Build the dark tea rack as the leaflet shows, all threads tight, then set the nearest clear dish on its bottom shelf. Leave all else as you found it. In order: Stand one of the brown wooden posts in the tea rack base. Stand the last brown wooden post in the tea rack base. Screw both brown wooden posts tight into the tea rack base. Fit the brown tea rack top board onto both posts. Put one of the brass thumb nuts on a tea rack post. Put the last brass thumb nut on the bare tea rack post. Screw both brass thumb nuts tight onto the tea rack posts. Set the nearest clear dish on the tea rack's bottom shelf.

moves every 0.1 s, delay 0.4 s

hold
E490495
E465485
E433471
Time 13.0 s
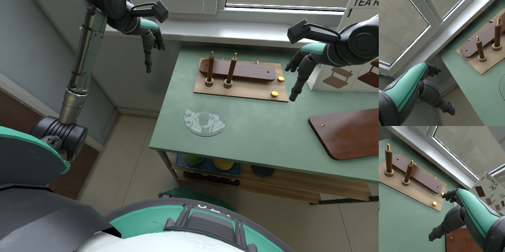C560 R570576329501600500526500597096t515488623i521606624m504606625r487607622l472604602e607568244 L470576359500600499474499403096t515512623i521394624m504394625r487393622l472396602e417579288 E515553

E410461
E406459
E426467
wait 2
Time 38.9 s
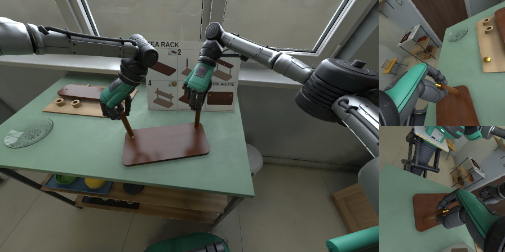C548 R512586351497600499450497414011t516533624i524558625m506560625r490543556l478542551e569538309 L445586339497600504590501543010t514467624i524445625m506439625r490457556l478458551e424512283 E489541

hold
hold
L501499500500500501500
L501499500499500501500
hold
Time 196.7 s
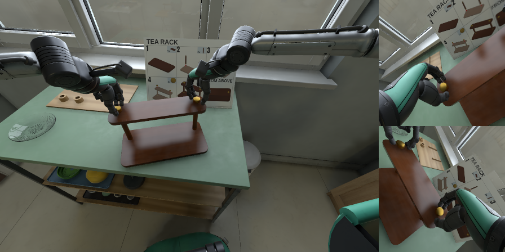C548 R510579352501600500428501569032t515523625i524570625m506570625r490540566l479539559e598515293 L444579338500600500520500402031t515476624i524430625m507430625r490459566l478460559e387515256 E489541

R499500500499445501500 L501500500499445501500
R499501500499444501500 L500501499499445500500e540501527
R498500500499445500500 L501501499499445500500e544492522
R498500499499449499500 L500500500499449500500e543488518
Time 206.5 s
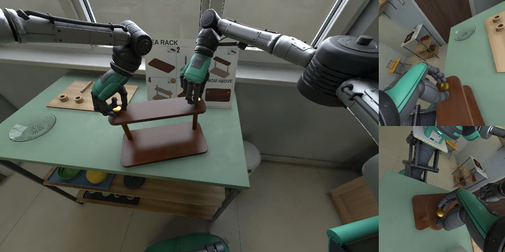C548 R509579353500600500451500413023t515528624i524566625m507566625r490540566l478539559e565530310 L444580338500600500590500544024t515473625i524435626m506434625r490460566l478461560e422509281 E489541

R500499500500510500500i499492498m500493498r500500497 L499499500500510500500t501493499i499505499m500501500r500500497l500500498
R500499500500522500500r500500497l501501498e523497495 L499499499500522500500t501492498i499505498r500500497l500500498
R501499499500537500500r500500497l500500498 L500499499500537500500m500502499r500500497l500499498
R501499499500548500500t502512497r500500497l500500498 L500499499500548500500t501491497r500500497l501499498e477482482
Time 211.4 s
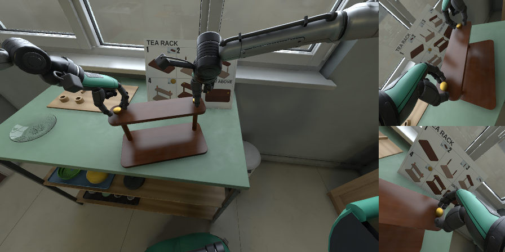C548 R509579352501600500497500600032t515523624i524570625m506570625r490540565l478540558e586506298 L443580338499600499446499416032t515476624i524429625m506430625r490459564l478460557e382520250 E489541

R500499501500460501500e509522501 L501500499500459500500l500501501e520491524
R500500501499459501500e505535505 L502500499500458500500
R500500501499457500500e498538510 L501500500500457500500
R501502501499454500500 L501501500499454500500e532493532
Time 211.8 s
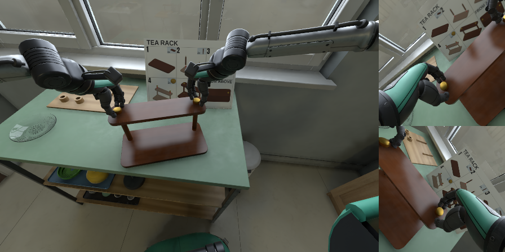C548 R509580352501600500441501580032t515523624i524570625m506570625r490540566l478540559e596510293 L443580338500600500503500400032t515476624i524429625m506430625r490459565l479460559e384517253 E489541

R499499501499450500500 L501500500499450500500e537492533
R499500500499447500500 L501500499499447500500
R499500500499446500500 L501500499499446500500e541498529
R499501500499445500500 L501501498498445500500e542492524
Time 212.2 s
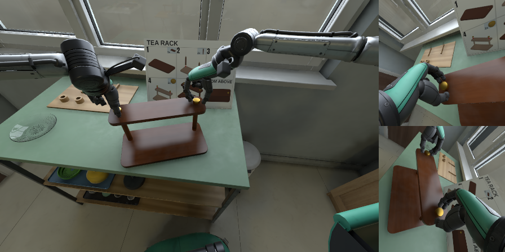C548 R509579352501600501406501535032t515523624i524570625m506570625r490540566l479539560e598522295 L443580338500600501558501419032t515476624i524429625m506430625r490460566l478461560e392515263 E489541

R498500499499447500500 L501500499499447500500e543485518
R498500499499456500500 L501500499499456500500e535488512
R499499499500467499500e462497509 L501499499500468500500
R500499499500482499500 L500499499499482500500
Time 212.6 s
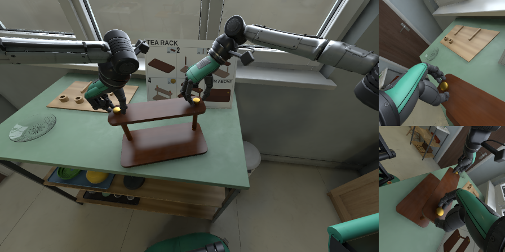C548 R510579352501600501407501464032t515523624i524570625m506570625r490540566l479539560e586528303 L443580338500600501597500477032t515476624i524429625m506430625r490460566l478461560e407513275 E489541

R500499499500493499500
L500500499
hold
Rt500503500i500497500m500498500 Lt500498500i500502500m500502500
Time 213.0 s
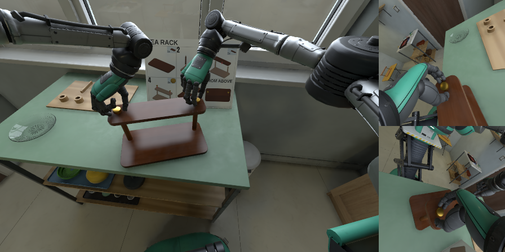C548 R509579352499600500445499416032t515523624i524570625m506570625r490540566l479539560e568529309 L443580337499600501592501539032t515476624i524429625m506430625r490460566l478461560e421509281 E489541

Rt500505500i500495500m500496500 Lt500496500i500504500m500505500
R499500500501500499500 L500500499501500499500t500496500i500504500
Rt500504500i500495500m500496500 Lt500496500i500504500m500505500
Rt500504500m500496500 Lt500496500i500504500m500504500
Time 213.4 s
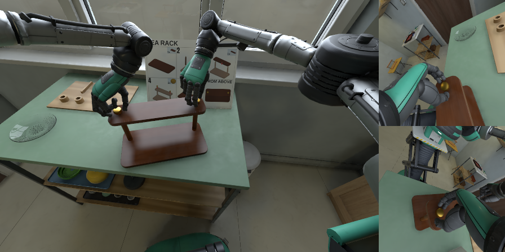C548 R509580352499600500451499413032t515523624i524570625m506570625r490540566l479539560e565529310 L443580338499600500590501544032t515476624i524429625m506430625r490460566l478461560e422510282 E489541

Rt501503499i500498499m500499500 Lt500499500i500499500m501500500
Rt501507498i499497499m500498499r500500497l500500498 L499500500t500495499i500501500m500501499r500500499l501499499
Rt501509498i499496499l501500497 Lt501490497i499504499m500503498r500500497l501500497
R499500499500502499500t501509498i499495499m500496499r500500497 L499500500500502500500t501487496i499506498m499505498
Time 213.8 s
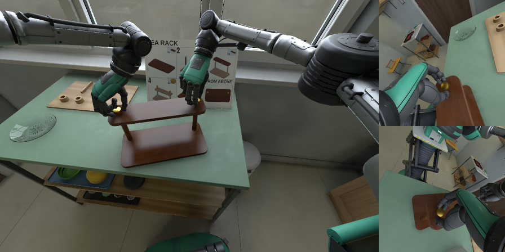C548 R509580352500600500451500413023t515528624i524566625m506566625r490540566l479539560e565529310 L443580337500600500590500544024t515473624i524433625m506434625r490460566l478461560e421510281 E489541

R499499499500511500500i499494499r500500497l501501497 L500499499500511500500t501489497i499504499m500503499r500500497l501500497
R500499500500522500500t501509498r500500497 L499499499500522500500t501488497i499505499m500503499r500500497l501499497
R501499500500537500500i499494498m499496498r500500497l500500498e540499490 L500499499500536500500t501489497
R501500500501548500500r500500497l500500498 L500499500500547500500t501488497i499507498m500505499r500500497l500500498e477485483
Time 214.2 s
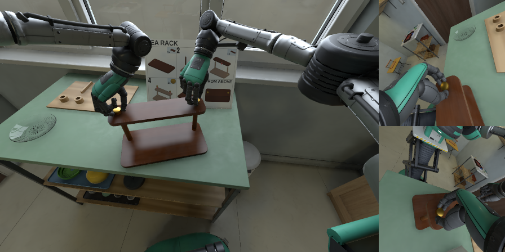C548 R509580352500600501451501413020t515530624i524565625m506565625r490540564l479539557e565529310 L443580337500600500590500544020t515471624i523435625m506437624r490460564l479461558e421510281 E489541

R502500500501554501500t501511497i499493498m500495498l500500498 L501499499500554501500t501487497i500508498r500500497l500500498
R502499500501555501500t502512496i499492498m500494498r500501497l500501498e548490476 L501499499501555501500e468487474
R501499500501554502500t502513496l500501498 L501499500501554500500
R501499500501552502500 L500499500500552500500t499488497r500499498l500499499
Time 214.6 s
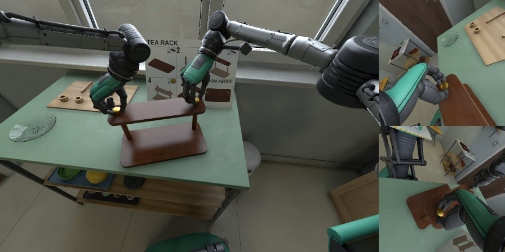C548 R509579352502600500422502438019t515530624i524564625m506565625r490540560l479540555e574528308 L443580337500600500600500508019t515470624i523434625m506438624r490460561l479460555e417507279 E489541

R500499500501549502500t502512497r499501499l500501499e522482483 L500499500500548500500e466502470
R500499499501545501500 L500499500501544500500t499490497l500499499
R500499499501543501500 L500499500501543500500t500491497i498507498r499499499l500499499
R500499499500543501500r500501499 L500499500501543500500t500492497i498506498e475511474
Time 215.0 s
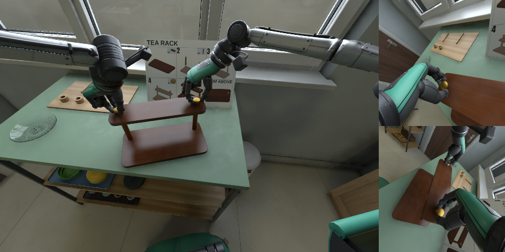C548 R509580352502600500400502508018t514531624i524564625m506564625r491541557l479541552e593525299 L443580338500600500577500437018t516469624i524435625m506438625r490460558l479460553e404503269 E489541

R500499500500543500500 L500499500500543500500m500504498r500498499
R500499500501543500500 L500499500500542499500t500490497m500505498
R500499500501542500500 L500499501500541499500t500488497i499507499m500505498e488511487
R499499500501542500500 L499499501501540499500
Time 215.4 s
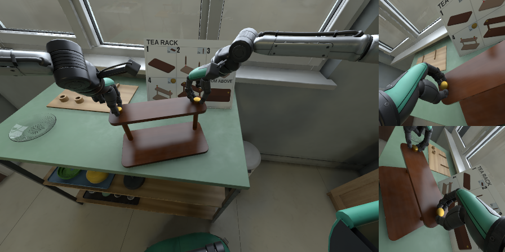C548 R509580352501600500425500566018t514530624i524563625m506564625r490542557l478541551e599518294 L444580337499600500525500403018t515469624i524435625m506438625r490459557l478459551e392505258 E489541

R499499500500541500500 L500498502501540500500i499507498e491525498
R499500500500541500500 L499499501500540500500
R499500500500544500500 L499499501500543500500e497544510
R500499500500549500500 L499499501500549500500
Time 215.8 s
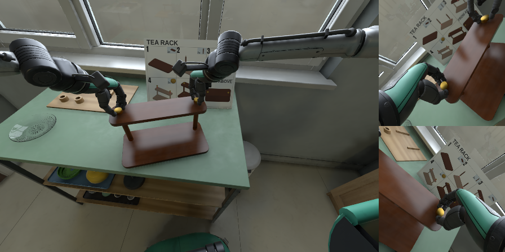C548 R509580352500600500474500596018t514530624i524563625m506564625r490542556l478541551e594513296 L444580337500600500466500406018t515470624i524435625m506438625r490457556l478458551e385510250 E489541

R499499499500553500500 L498500501500553500500
R500500499500555500500e451505515 L500499501500555500500
R500500499499555500500t503513496r500501500 L501500501500555500500
R500500499499555500500e452498506 L501500501500556501500
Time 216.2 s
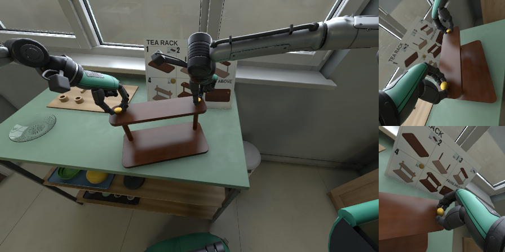C548 R509580352500600501533499595018t514530624i524563625m506564625r490542556l478541551e582511302 L444580338500600500420500440018t515470624i524435625m506438625r490457556l478458551e382521252 E489541

R500500498499551500500e455490500 L501499500500551501500
R500499499500540499500 L501499500500540501500e535495529
R500499499500526500500 L501499500500527501500
R500499499500513500500 Lt499489497i499508498m500506497
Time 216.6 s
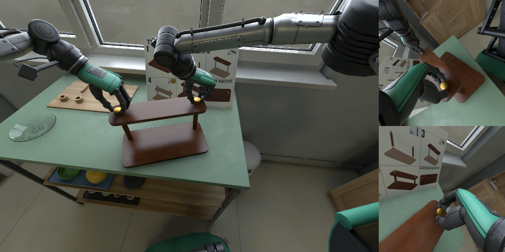C548 R509580352500600501589500546018t514530624i524563625m506564625r490543556l478541551e564513307 L444580338501600500401501512018t515469624i524435625m506438625r490457556l478458551e391530264 E489541

L500499500500504501500
R500499499
hold
hold
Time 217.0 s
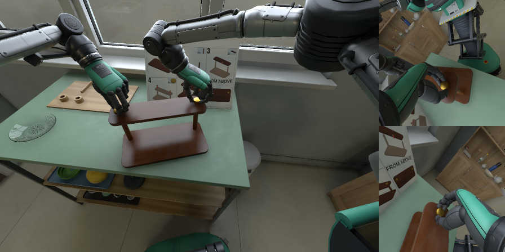C548 R509580352501600501600499497018t515530624i524563625m506564625r490543556l478541551e551512308 L444580338501600500419501559018t515469624i524435625m506438625r490457556l478458551e404530276 E489541

R501499499499500501500t502510497i499494498m500496498e500495499 L500499499500500501500t499491497i499506498m500505498
R501499499499498501500t501504499i499498499m500498499e500491497 L500498499500498501500t500497499i500502499m500502499e499498500
R501498499499489501500t500499500i500501500m500501500e503486496 L500498499500490501500t500501500i500499500m500499500e491498494
R501498499500478500500i500502500m500502500 L500499499500478500500t500501500
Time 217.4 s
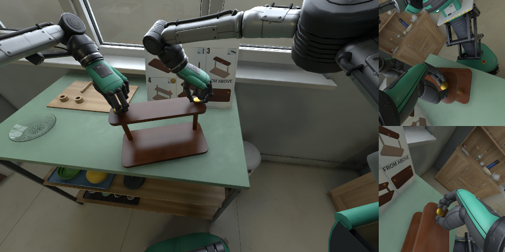C548 R509580352501600501600499496018t515530624i524563625m506564625r490543556l478541551e550512308 L444580339501600500420501560018t515469624i524435625m506438624r490457556l478458551e405530277 E489541

R501498499500464500500t500499500i500502500m500502500 L499499499501463500500t500501500i500498500m500498500
R501499499500452500500t500498500i500502500m500503500 L499499498501452500500t501502500i500498500m500498500e461497465
R500499499500446500500t500496500i500504500m500504500 L499499498501446499500t501505500i500495500m500495500r500500501l500500501
R501499499501446500500m500503500 L500498498501445499500m500494500r500500503l500500503e467491460
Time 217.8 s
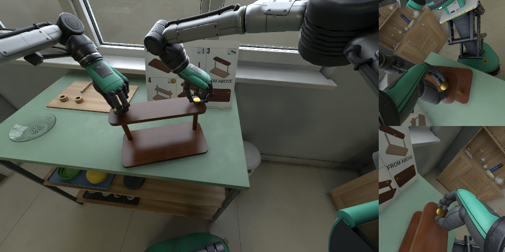C548 R509580352500600499600500506021t515528624i524564625m506564625r490543556l478541551e551509307 L444580338499600500415499552021t515471624i524434625m506436625r490457556l478458551e404529276 E489541

R501500499501447500500i500503500r500499502l500499502 L501499498501446498500i499499500m500496500r500501503l500501503
R501500500501448500500i500502500m500501501r500500504l500499503 L501498499501448498500r500502506l501502505e481485469
R501500500500451500500r500499504 L501499499501451498500i500501500r500501504l500501503
R501499500500454500500r500497504l501499505 L501499499501454499500r499500504l500500503
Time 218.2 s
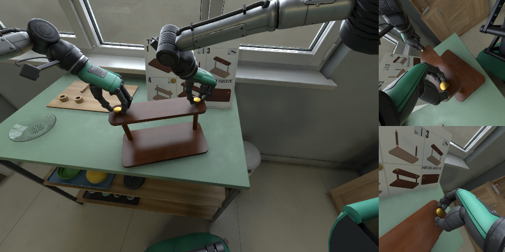C548 R509579352500600499575501566028t515525624i524568625m506568624r490543556l478541551e562504305 L444580338498600500401498488028t515474624i524430625m506433625r490457557l478458552e390528264 E489541

R501499500500456500500r500497504e536509486 L501500499501456499500r500500502l500500502
R501500501500456501500r500498504l500499504 L501500499501456500500r500500502
R501499501500456501500r500500502l500500502 L501499499500456500500r500500502e505496507
R501500501500458501500r500500502l500500502 L501499500500457500500r500500502l500500501
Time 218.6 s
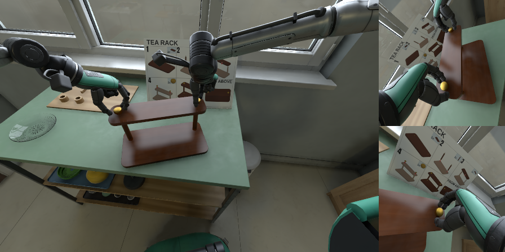C548 R509580352500600499513501599031t515524624i524570625m506570625r490542560l478540554e580503300 L443580338499600500433499426031t515476624i524430625m506430625r490459562l478460556e382523252 E489541

R501500501500459501500e514511494 L500500500500458500500r500501501
R500500502500460501500r500501502e511520499 L500500500501459500500r500501501
R500499502500459501500m500501500 L500500500500458500500l501501501
R500500501499459501500e503543508 L501500500500458500500
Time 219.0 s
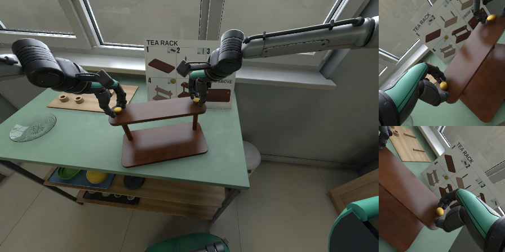C548 R509580352501600500453501588031t515524624i524570625m506570625r490540564l478539559e593508295 L444580338500600500488500401031t515476624i524430625m506430625r490459565l478460558e382519251 E489541

R500500501499456501500 L501500500499455500500e530494532
R502502501499452500500 L500501500499451500500e536490533
R499499501500448501500 L500500500499448501500
R498501499499446501500 L500500499499446501500e539502531
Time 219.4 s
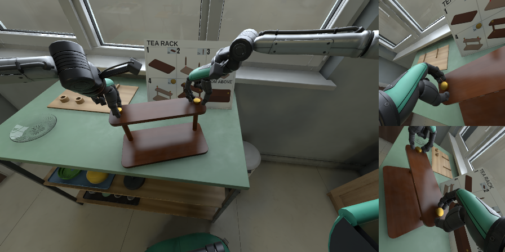C548 R509580352501600500412500548031t515524624i524570625m506570625r490540566l479539560e598515294 L444580338501600501545500410031t515476624i524430625m506430625r490460566l479461559e388517259 E489541

R498500499499445500500 L501500499498446500500e542495527
R498500499500445500500 L501501498498445499500e546483521
R499500499500451500500 L500499499499451500500e540483515
R499499499499461499500 L500498499500461500500e529494512
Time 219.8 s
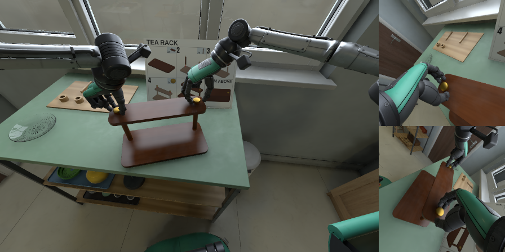C548 R510580352500600500400501492032t515524624i524570625m506571625r490540566l479539560e592527300 L443580338500600501587501451031t515476624i524430625m506430625r490460566l479461560e401514271 E489541

R499499499500475499500 L500499499500475500500
R499499499500488499500 L500500499500488500500
R500499500 Le504498501
hold
